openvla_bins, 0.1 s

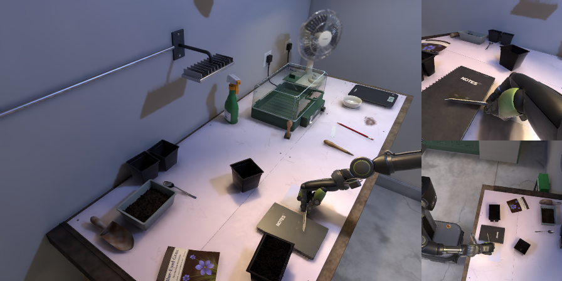R 297 216 968, -31 94 14, -82 -34 47, 0, tips 16 41 113, 21 53 110, 6 50 67, -12 47 61, -26 44 56. Camera 759, 0 -81 -58

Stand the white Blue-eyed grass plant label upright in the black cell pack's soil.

128 128 128 128 128 128 0 128 128 128 128 128 128 128 128 128 128 128 128 128 128 128
